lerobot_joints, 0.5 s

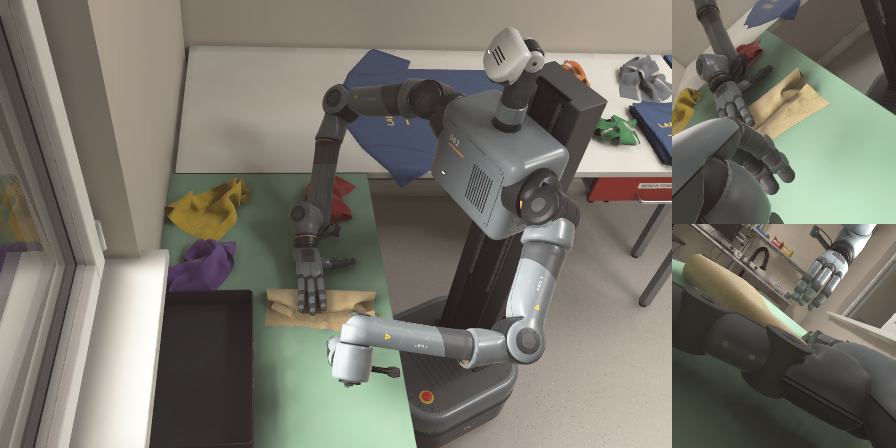R joints 33 61 -77 100 -6 12 55, 487 -66 740, 17 40 -90, 37 83 43, 96, tips 124 2 32, 34 145 94, 6 153 101, -22 145 96. L joints 41 45 -28 84 95 -98 -80, 557 212 846, 0 0 -100, 41 91 0, 41, tips 17 -18 123, 26 -75 125, 6 -75 124, -15 -75 121. Torso joints 608. Base. Camera 1052 847 2133, -39 -58 -72, -87 48 8
{"right_j1.pos": 33.3, "right_j2.pos": 61.5, "right_j3.pos": -77.2, "right_j4.pos": 100.0, "right_j5.pos": -5.5, "right_j6.pos": 12.4, "right_j7.pos": 55.2, "right_grip.pos": 100, "right_thumb_x.pos": 124.0, "right_thumb_y.pos": 1.6, "right_thumb_z.pos": 32.1, "right_index_x.pos": 33.6, "right_index_y.pos": 144.6, "right_index_z.pos": 94.0, "right_middle_x.pos": 5.6, "right_middle_y.pos": 152.9, "right_middle_z.pos": 101.3, "right_ring_x.pos": -21.9, "right_ring_y.pos": 144.8, "right_ring_z.pos": 96.2, "left_j1.pos": 40.7, "left_j2.pos": 45.1, "left_j3.pos": -28.1, "left_j4.pos": 84.1, "left_j5.pos": 94.6, "left_j6.pos": -97.8, "left_j7.pos": -80.1, "left_grip.pos": 42, "left_thumb_x.pos": 16.9, "left_thumb_y.pos": -18.1, "left_thumb_z.pos": 123.4, "left_index_x.pos": 26.1, "left_index_y.pos": -75.3, "left_index_z.pos": 124.9, "left_middle_x.pos": 5.6, "left_middle_y.pos": -75.2, "left_middle_z.pos": 124.4, "left_ring_x.pos": -15.1, "left_ring_y.pos": -75.5, "left_ring_z.pos": 121.4, "t1.pos": 608.3, "forward.pos": 0.0, "left.pos": 0.0, "turn_left.pos": 0.0}

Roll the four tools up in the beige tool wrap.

{"right_j1.pos": 32.3, "right_j2.pos": 63.1, "right_j3.pos": -76.8, "right_j4.pos": 100.6, "right_j5.pos": -5.5, "right_j6.pos": 13.3, "right_j7.pos": 54.8, "right_grip.pos": 100, "right_thumb_x.pos": 123.9, "right_thumb_y.pos": 0.6, "right_thumb_z.pos": 31.4, "right_index_x.pos": 33.4, "right_index_y.pos": 141.0, "right_index_z.pos": 98.6, "right_middle_x.pos": 5.6, "right_middle_y.pos": 152.0, "right_middle_z.pos": 102.4, "right_ring_x.pos": -22.1, "right_ring_y.pos": 145.0, "right_ring_z.pos": 96.2, "left_j1.pos": 40.8, "left_j2.pos": 45.0, "left_j3.pos": -28.2, "left_j4.pos": 83.9, "left_j5.pos": 94.6, "left_j6.pos": -97.8, "left_j7.pos": -80.1, "left_grip.pos": 43, "left_thumb_x.pos": 16.8, "left_thumb_y.pos": -18.3, "left_thumb_z.pos": 123.2, "left_index_x.pos": 25.9, "left_index_y.pos": -75.5, "left_index_z.pos": 124.9, "left_middle_x.pos": 5.6, "left_middle_y.pos": -75.3, "left_middle_z.pos": 124.4, "left_ring_x.pos": -14.7, "left_ring_y.pos": -75.7, "left_ring_z.pos": 121.4, "t1.pos": 608.2, "forward.pos": 0.0, "left.pos": 0.0, "turn_left.pos": 0.0}
